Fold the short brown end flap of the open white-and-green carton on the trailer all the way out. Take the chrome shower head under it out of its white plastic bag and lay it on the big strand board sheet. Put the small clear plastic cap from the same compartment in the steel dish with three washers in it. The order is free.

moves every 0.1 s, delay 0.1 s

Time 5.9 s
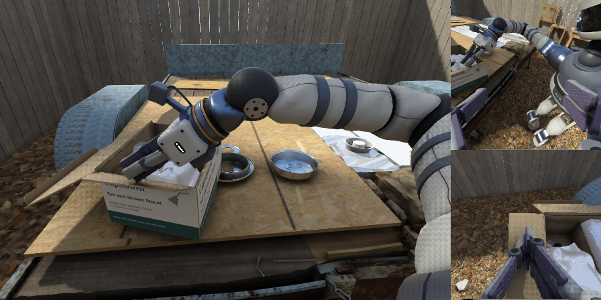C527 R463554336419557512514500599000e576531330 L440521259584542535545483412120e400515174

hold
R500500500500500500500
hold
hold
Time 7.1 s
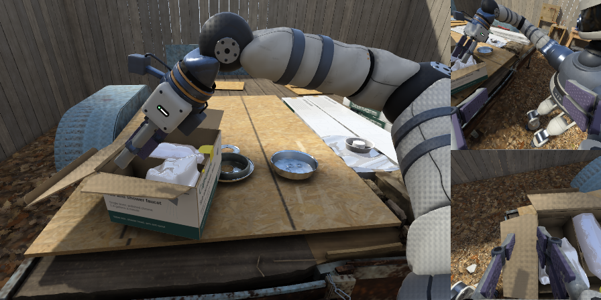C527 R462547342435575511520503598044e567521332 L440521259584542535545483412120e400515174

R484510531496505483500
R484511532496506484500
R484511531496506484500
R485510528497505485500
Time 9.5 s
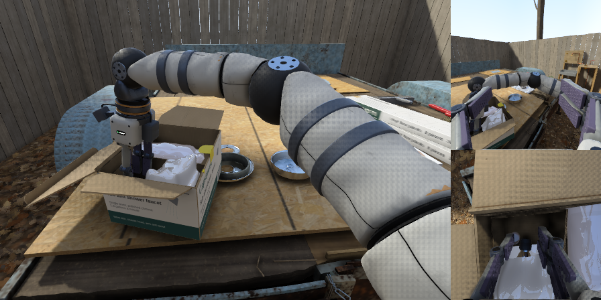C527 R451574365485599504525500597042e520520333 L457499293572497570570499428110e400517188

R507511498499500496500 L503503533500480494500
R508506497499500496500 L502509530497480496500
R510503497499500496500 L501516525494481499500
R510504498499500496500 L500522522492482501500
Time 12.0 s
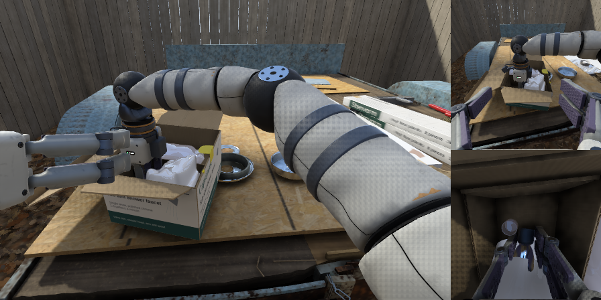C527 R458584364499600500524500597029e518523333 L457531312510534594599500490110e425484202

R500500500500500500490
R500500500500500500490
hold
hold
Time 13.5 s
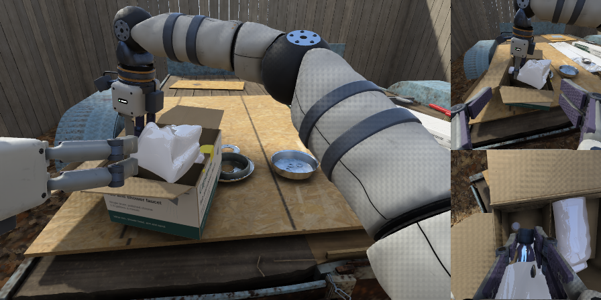C527 R455556365482598506534500594028e524511331 L458534315509536593599500490110e422488207

R504492503501519500500 L501506504
R505495502500519500500 L501506504499500500500
R505496502500519500500 L502506504
R505496502500520500500 L501507505
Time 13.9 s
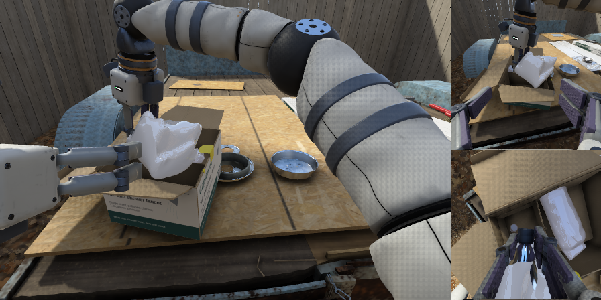C527 R457553366484598511557500582028e526509330 L458536316509536593600500490110e422490209

R505496503500520500500 L501507505
R504497502500519499500e499501499 L501506504499500500500
R504496502500519499500 L501506504
R505496502500519500500 L501506504
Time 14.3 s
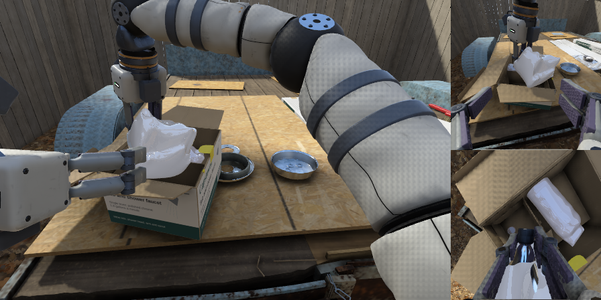C527 R458552367487598515575500566028e526508330 L459539318509537592599500490110e422491211

R505496503500520500500 L501506504
R505496503500520500500 L501505504499500500500
R504496502500519500500 L501504503
R505496502500519500500 L500503503
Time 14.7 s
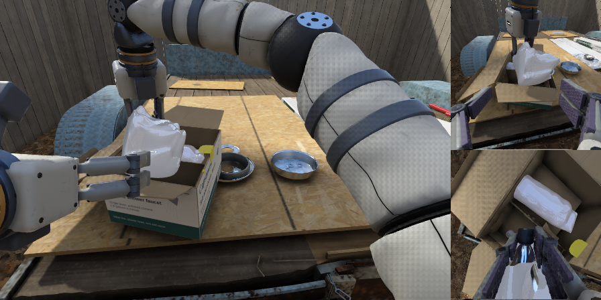C527 R460550368492598518591500542028e525508329 L459541320509538592599500490110e422493214

R505496502500519500500 L501504502
R505496502500519500500 L501504502
R505496502500519499500 L501504502
R504496502500518499500e494504499 L500504503
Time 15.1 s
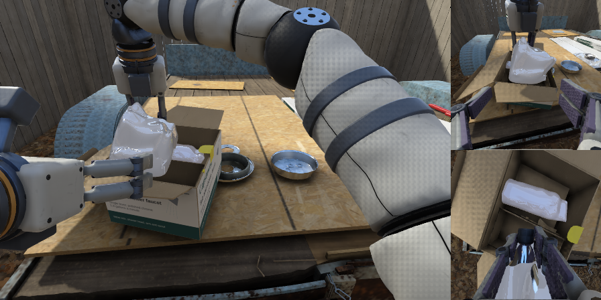C527 R462549369496598520599500517028e524507329 L460543321509538592599500490110e422493215

R503497502500516500500e494508502 L500503505499500500500
R503498502500512500500 L502499515
R503499501500509500500e498507502 L503495527
R502498500500505500500 L504492537
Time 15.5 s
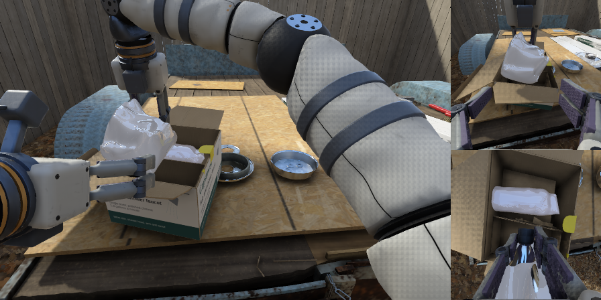C527 R464548370501598520600500495028e521508329 L460544324509539591599500490110e423494218

L504491540
R500500500 L504492535
R500500500500500500500 L503493527
L501496515
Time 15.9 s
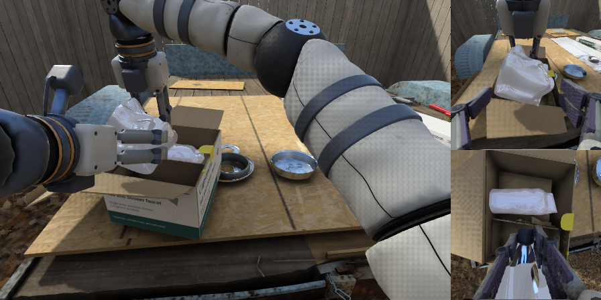C527 R464547370502598520600500490028e521509329 L461541339510540591599500490110e433493227

L501497506
hold
hold
hold
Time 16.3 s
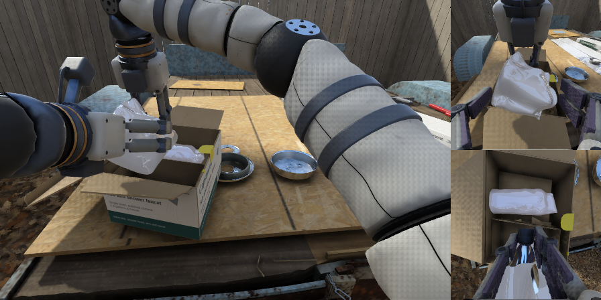C527 R464547370502598521600500490028e521510329 L462540343509539591599500490110e437493230

L500500500500500500460
L500500500500500500460
L500500501500500500460
L500500501500500500460
L500500500500500500460
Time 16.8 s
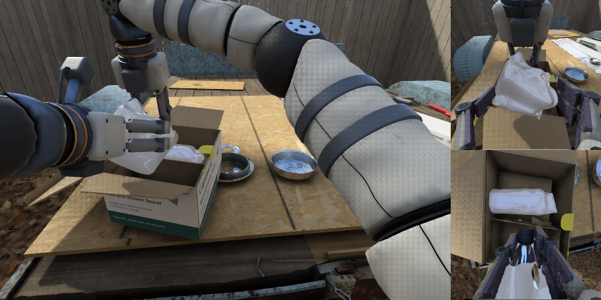C527 R464547370502598521600500490028e521509329 L462540343509539591599500490092e437493230

L500500499500500500490
L500500500500500500490
L500500500500500500490
L500500500500500500490
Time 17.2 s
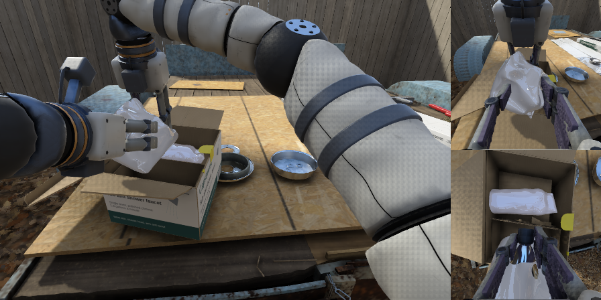C527 R464547370502598521600500490028e521509329 L462540343509539591599500490056e437493230

L500500500500500500490
L500500500500500500490
L500500500500500500490
L500500500500500500490
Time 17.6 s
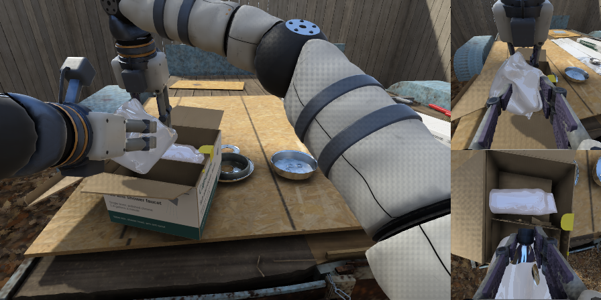C527 R464547370502598521600500490028e521509329 L462540343509539591599500490043e437493230

L500500500500500500490
L500500500500500500490
L500500500500500500490
L500500500500500500490
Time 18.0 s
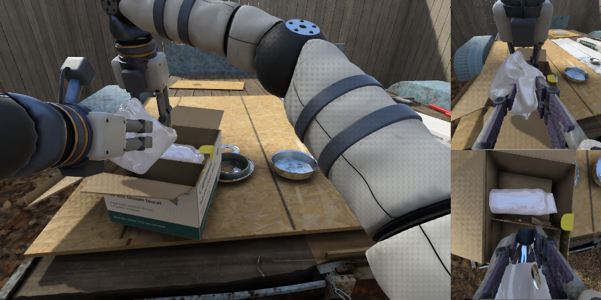C527 R464547370502598521600500490028e521509329 L462540343509539591599500490033e437493230

L500500500500500500490
L500500500500500500490
L500500500500500500490
L500500499500500500490
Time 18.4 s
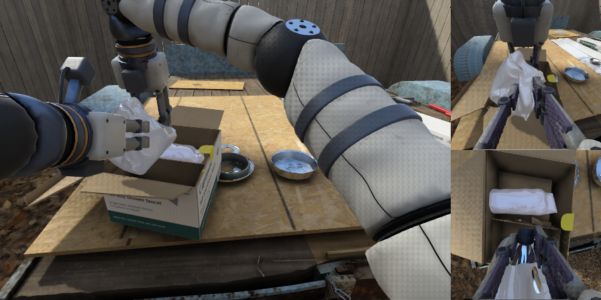C527 R464547370502598521600500490028e521509329 L462540343509539591599500490023e437493230

L500500499500500500490
L500500500500500500490
L500500500500500500490
L500500500500500500490
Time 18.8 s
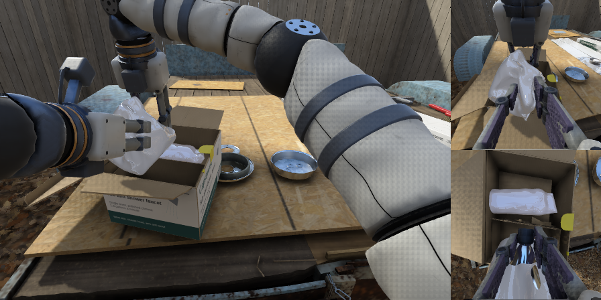C527 R464547370502598521600500490028e521509329 L462540343509539591599500490015e437493230

L500500500501500500493
L500500500500500500493
L500500500500500500493
hold
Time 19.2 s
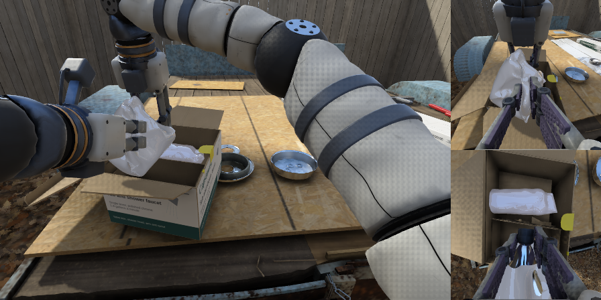C527 R464547370502598521600500490028e521509329 L462540343509539592599500490008e436494230

L500500500500500500495
hold
hold
hold
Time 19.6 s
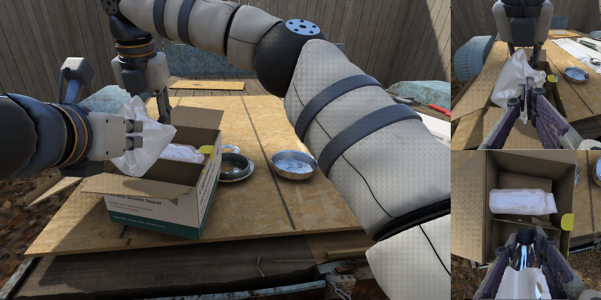C527 R464547370502598521600500490028e521509329 L462540343509539592599500490002e437493230

hold
hold
L500500501
hold
L500501501
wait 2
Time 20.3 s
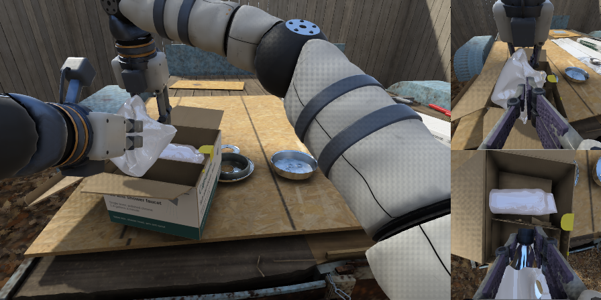C527 R464547370502598521600500490028e521509329 L462540343509539591599500490002e437494230

hold
R500499501
R500499505501500501500 L500499496
R501498511502500502500 L500497492
R502498516503500502500 L499496489
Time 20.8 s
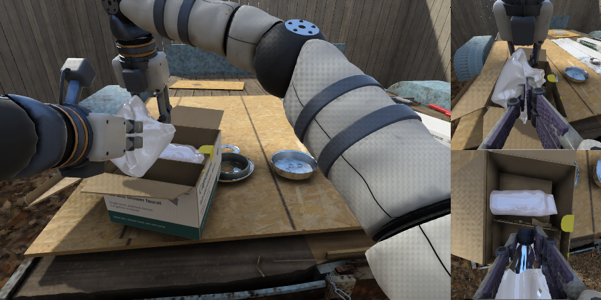C527 R464547372501598522600501490028e521510329 L462540342509539592600500490002e436493229

R501497518503500503500 L499496488
R501498519504500503500 L499497487
R502497519504501503500 L499497487
R502497519504501502500e497506501 L499497487
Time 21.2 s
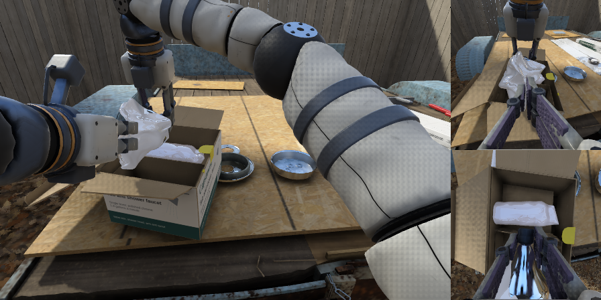C527 R465546379497597526599505490028e521510330 L461538337509539592600500490002e433492225

R502497520504500502500e496509502 L499497486
R501499520505500502500e497512503 L499496486
R501498516504500503500e499512504 L499496488
R501499509e499509503 L499499493
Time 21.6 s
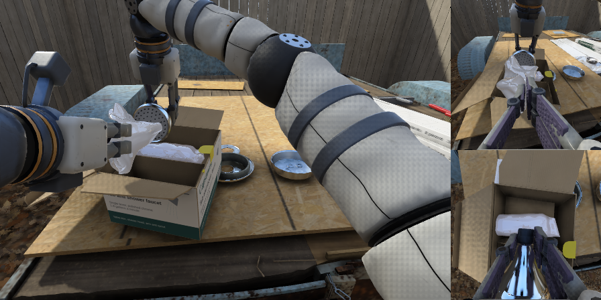C527 R465546386495595530599508491028e519513330 L461537332509539592600500490002e431490222

hold
L500501500
R500500500
hold
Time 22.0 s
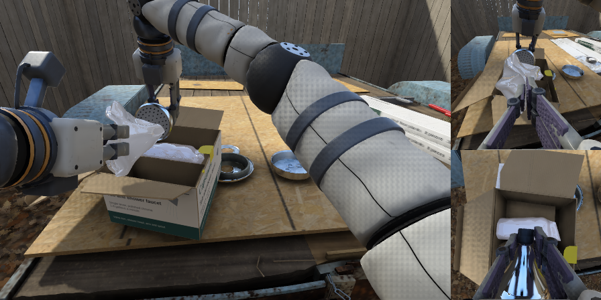C527 R466546388494595531599510491028e519516331 L461537331509539592599500490002e431490221

R500499500500500500500
Le488512501
Le478522502
L499500500e473529503
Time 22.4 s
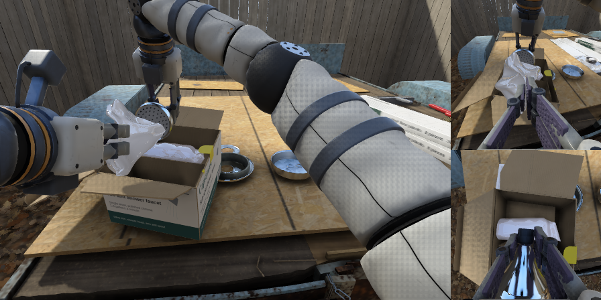C527 R466545388494595531599510491028e519515331 L461537331509540591600500490002e429491221

Le475531505
Le475536506
R501500500 Le479537507
R512500500502500500500 Le486528505
